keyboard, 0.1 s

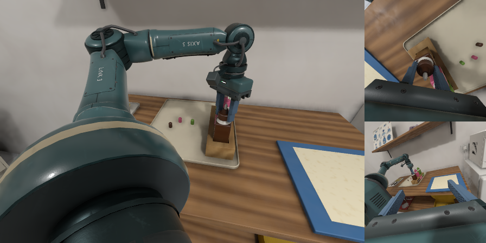R 404 138 -188, -12 7 99, 99 7 12, 110. L 131 258 427, 1 100 0, -53 0 85, 40. Base. Head 61 34. Camera 403, 0 56 83, 100 0 0

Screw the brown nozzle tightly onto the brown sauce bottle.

L> x5
